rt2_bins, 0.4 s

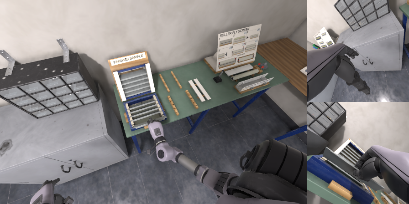R 453 -291 88, 65 -40 -65, 60 -26 76, 0, tips 15 39 124, 21 52 125, 5 52 125, -12 42 56, -28 39 51. L 469 222 217, 0 0 -100, -100 0 0, 96, tips 15 12 123, 26 -105 124, 5 -106 125, -16 -106 122, -40 -102 103. Base. Head -48 58. Camera 206 -51 887, 35 -39 -85, -74 -67 0

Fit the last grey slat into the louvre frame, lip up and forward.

0 137 124 120 129 127 128 255 128 128 128 128 128 128 128 128 128 128 128 128 128 128 128 128 128 128 128 128 128 0 128 128 128 128 128 128 128 128 128 128 128 128 128 128 128 128 128 128 128 128
